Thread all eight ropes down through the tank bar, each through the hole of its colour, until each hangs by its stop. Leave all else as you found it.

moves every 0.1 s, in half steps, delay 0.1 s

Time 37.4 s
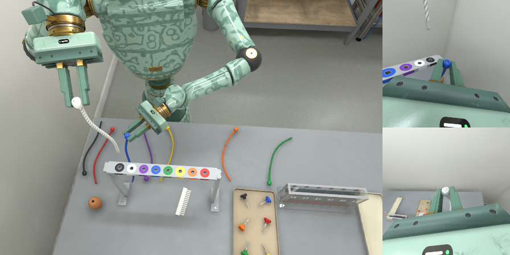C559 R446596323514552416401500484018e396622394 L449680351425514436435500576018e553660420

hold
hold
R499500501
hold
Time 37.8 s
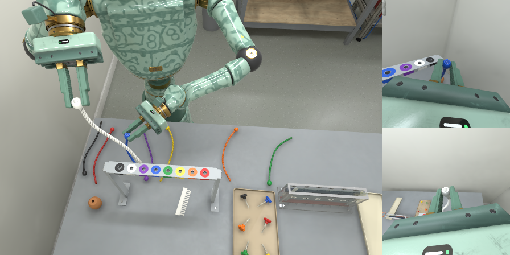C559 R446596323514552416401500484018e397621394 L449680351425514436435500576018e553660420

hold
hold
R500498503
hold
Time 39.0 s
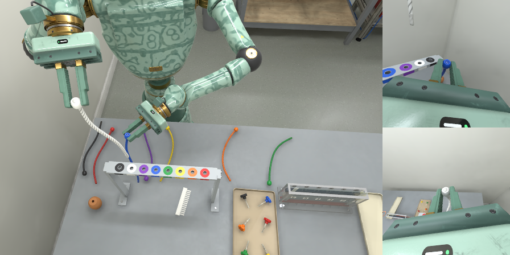C559 R445596323514552416401500483018e397622394 L449680351425514436435500576018e553660420

hold
hold
hold
hold
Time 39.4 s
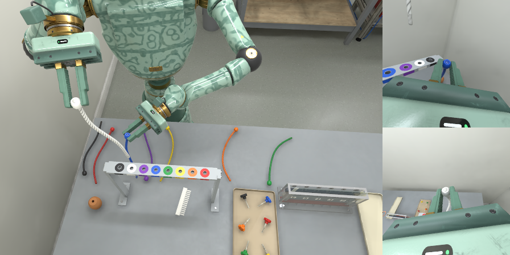C559 R445596323514552416401500483018e396622394 L449680351425514436435500576018e553660420

hold
hold
hold
hold
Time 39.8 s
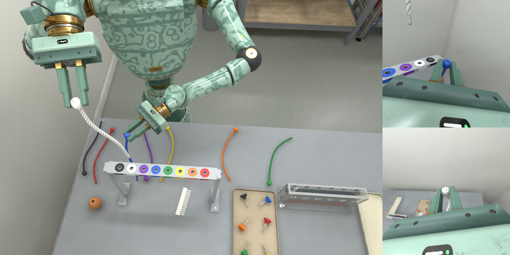C559 R445596323514552416401500483018e396622394 L449680351425514436435500576018e553660420

hold
hold
hold
hold
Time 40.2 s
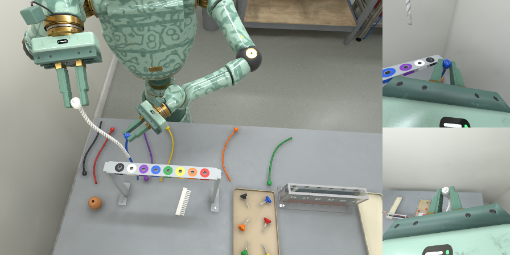C559 R445596323514552416401500483018e397622394 L449680351425514436435500576018e553660420

hold
R500500503
R499504501
R497508503
R497512503
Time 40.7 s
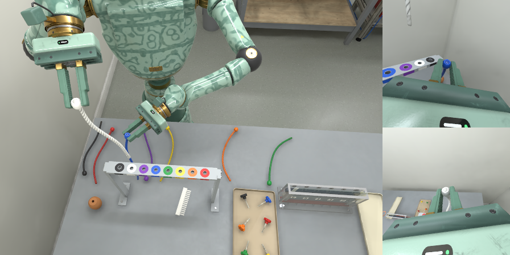C559 R445597323514552416401500483018e396622394 L449680351425514436435500576018e553660420

R496516504
R494520506
R496526507
R496530507
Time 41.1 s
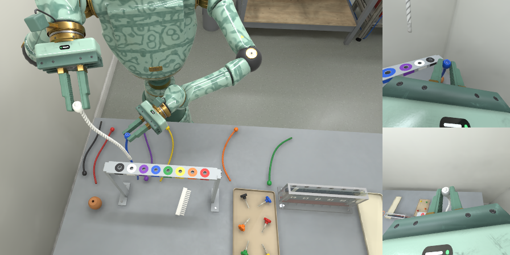C559 R444601324514552416401500483018e394625393 L449680351425514436435500576018e553660420

R493532507e489530497
R493530507e490532499
R494526506
R494522506
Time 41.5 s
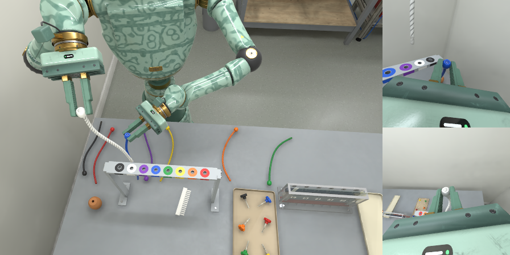C559 R443608325515552416401500483018e391632393 L449679351425514436435500576018e553660420

R494520506
R497514503
R499508501
R499504501
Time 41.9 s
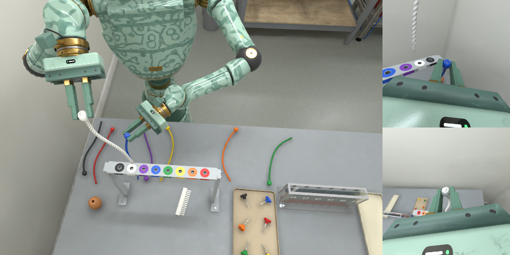C559 R442612326514552416401500483018e389635393 L449680351425514436435500576018e553660420

R500502503
R500500503
hold
hold
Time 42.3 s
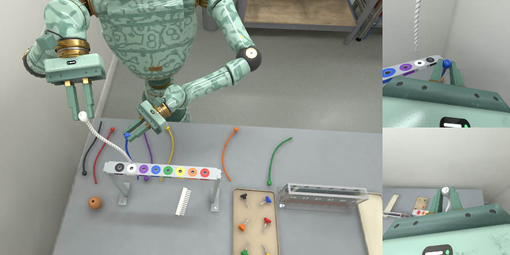C559 R442612326514552416401500483018e389636393 L449680351425514436435500576018e553660420

hold
hold
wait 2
R500504503
R499512504
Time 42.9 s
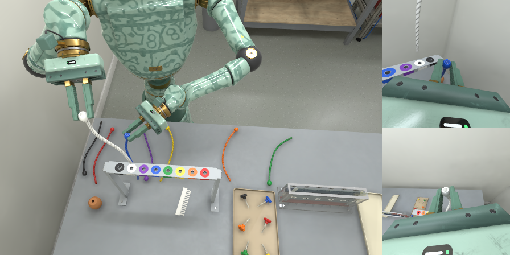C559 R442612326514552416401500483018e389636393 L449680351425514436435500576018e553660420

R496516504
R496516504
R497518506
R499516504
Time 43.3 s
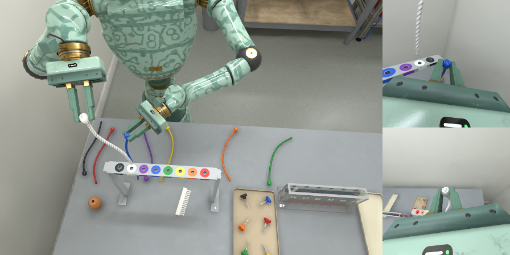C559 R442615327514552416401500483018e387638393 L449680351425514436435500576018e553660420

R497516503
R497516503
R496510501
R496502499
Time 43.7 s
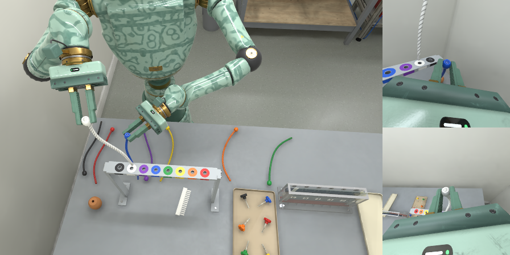C559 R441619327514552416401500483018e386641393 L449680351425514436435500576018e553660420

R497498497
R500498497
hold
R500498500
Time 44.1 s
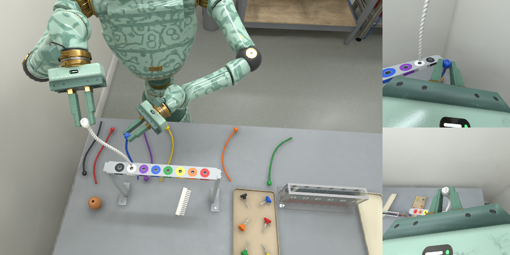C559 R441620327514552416401500483018e385641393 L449679351425514436435500576018e553660420

hold
hold
hold
hold
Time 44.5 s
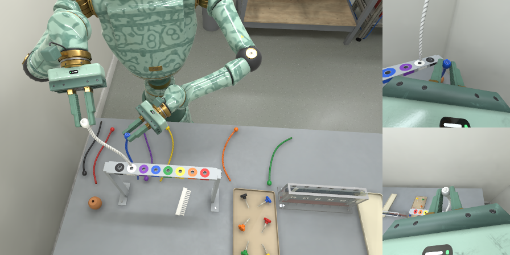C559 R441620326514552416401500483018e385641393 L449680351425514436435500576018e553660420

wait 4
R501502501
R501504501
R501504501
R501504501
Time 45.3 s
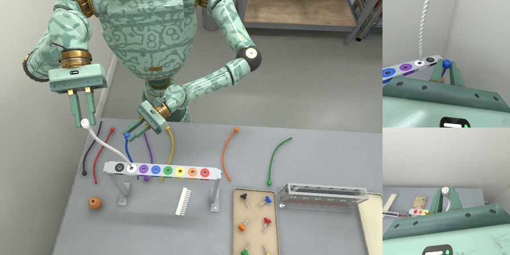C559 R441620326514552416401500483018e385641393 L449680351425514436435500576018e553660420

R503504500
R501502499
R500504497
R497504497
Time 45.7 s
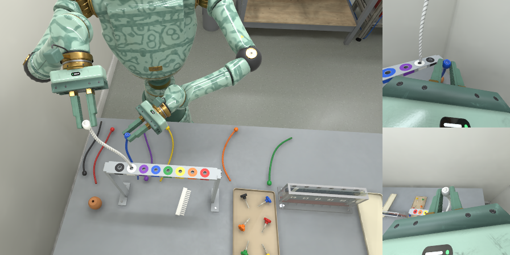C559 R441621326514552416401499483018e386642393 L449680351425514436435500576018e553660420

R497504497
R497504497
R497504497
R497502497
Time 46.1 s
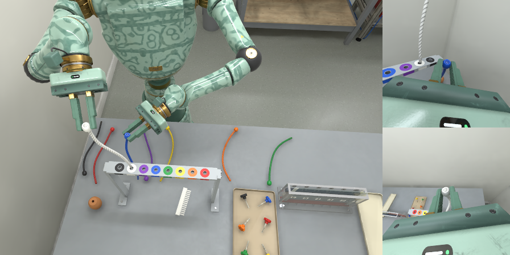C559 R441622325514552416401500483018e385643394 L449680351425514436435500576018e553660420

R497502497
R497504497
R500504497
R499504499
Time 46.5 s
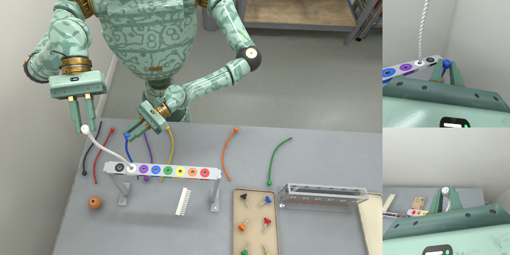C559 R440623324514552416401500483018e385643394 L449680351425514436435500576018e553660420

R500506500
R500508503
R501510504
R500512503
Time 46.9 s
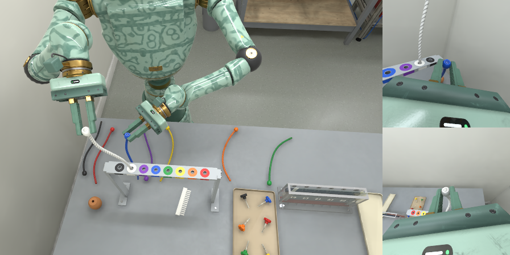C559 R440625324514552416401500483018e384644394 L449680351425514436435500576018e553660420

R499518501
R500524500
R501528501
R500532503
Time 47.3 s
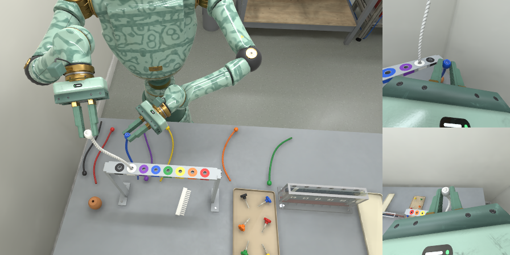C559 R440629324514552416401499483018e383647394 L449680351425514436435500576018e553660420

R500528503
R501524501
R500514500
R500508500
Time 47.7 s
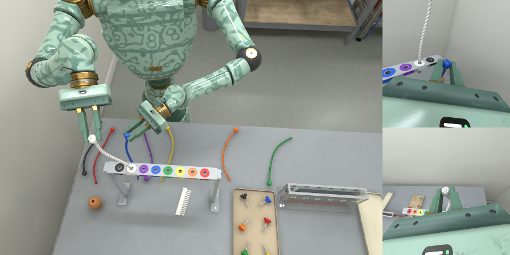C559 R440635324514552416401499483018e382651395 L449680351425514436435500576018e553660420

hold
hold
hold
R503508503499500499500 L517496503501498499500
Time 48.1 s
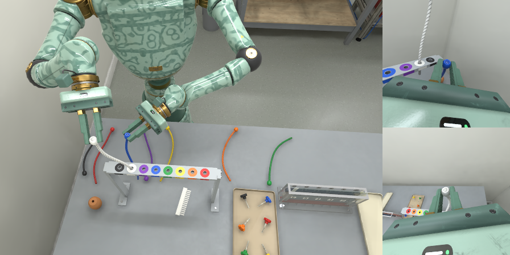C559 R440636324514552416401499483018e381651396 L449679351425514436435500576018e553660420

R507522504 L540492502503494497500
R511540505496502499500 L575486503507490496500
R519556507493502499500 L603482505510488493500
R524572509490500499500 L616476506511486491500
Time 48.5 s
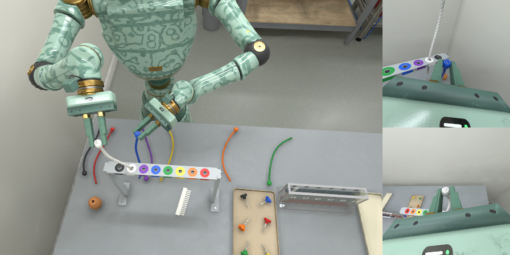C559 R442643324514550414401500484018e381655396 L460677352429518432431499572018e560656422

R526582511489500497500 L615474505514484491500
R526586511489502497500e503562523 L606466502514484491500
R527588509489502497500 L593454501511484491500
R528586511489502497500 L578440500511484491500
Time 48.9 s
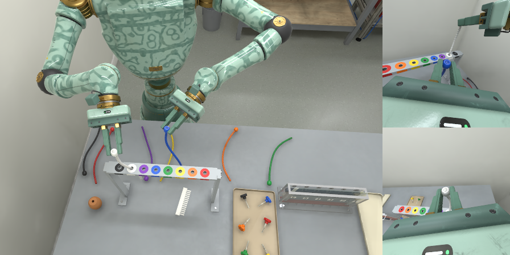C559 R448661326514543411401500485018e380667401 L484671353438528427423497564018e575639431

R526582511490502499500 L561426497511482491500
R520576508493500499500 L542410496513482490500
R514568505494500497500 L527398495513482490500
R506558503 L520392491511482488500
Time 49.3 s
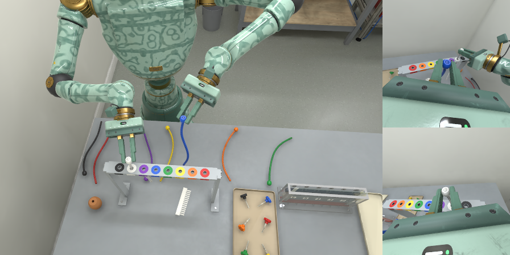C559 R453679328513537408401500486018e382677405 L496654353449537422416496553018e578616439

R503548503 L517388486511482488500e443372536
R501532501 L515388476511480491500e441400532
R503518500500500500512 L514390466510480493500e447430518
R501510499 L512396450508482491500e463474489
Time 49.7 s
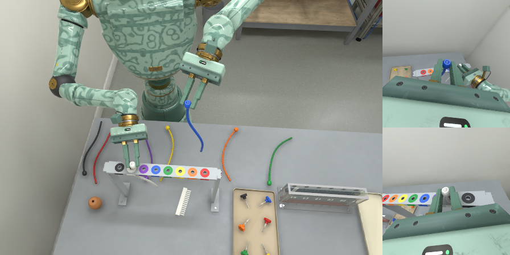C559 R453687328513535407401501486018e382681408 L499630349463546420409498541018e567590446

L512408442510484493500e471504467
L510436452507488496500
L505460469503492497500
L500478489
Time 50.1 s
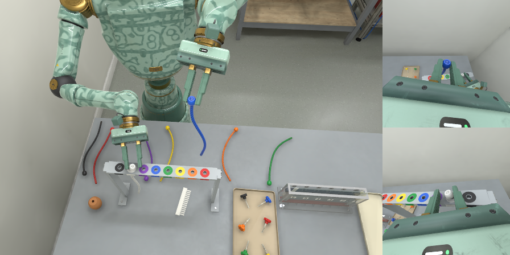C559 R454689328513536408401501486031e382681408 L502613338473553420405500532018e559587441

hold
L501498501
hold
hold
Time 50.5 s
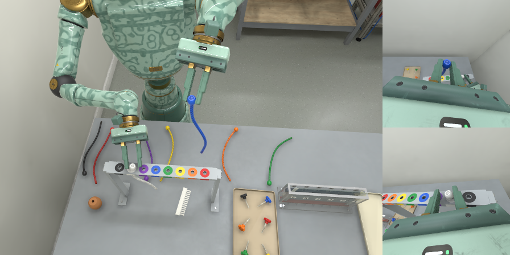C559 R454688328513536407401501486031e382681408 L502612337474553419405501530018e558587440

hold
hold
hold
hold
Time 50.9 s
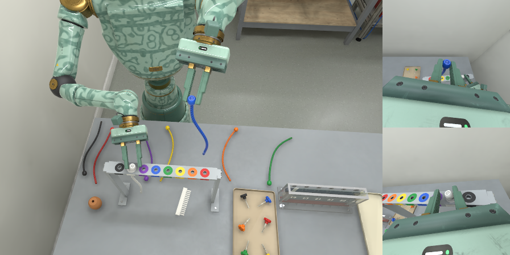C559 R454688328513536407401501486030e382681408 L502612337474553419405501530018e558587440

hold
hold
hold
hold
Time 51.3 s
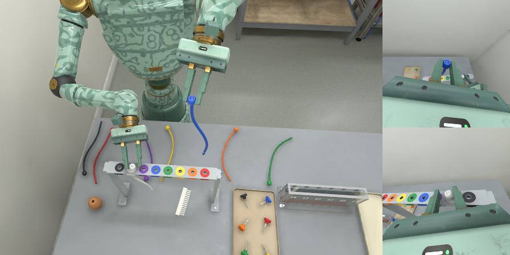C559 R454688328513536407401501486030e382681408 L502612337474553419405501530018e558587440

hold
hold
hold
hold
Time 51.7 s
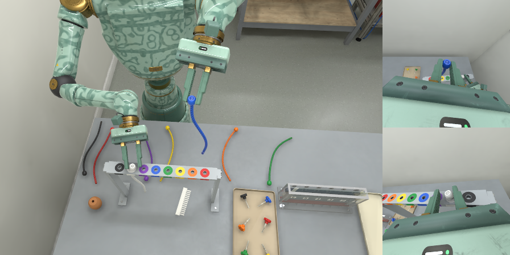C559 R454688328513536407401501486030e382681408 L502612337474553419405501530018e558587440

hold
hold
hold
hold
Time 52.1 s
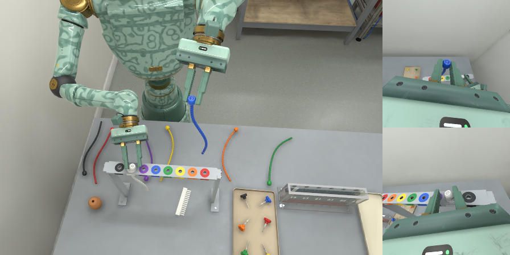C559 R454688328513536407401501486030e382681408 L502612337474553419405501530018e558587440

R500498503
R497496509 L493494496
R496494518 L483488489
R492490534 L467480479
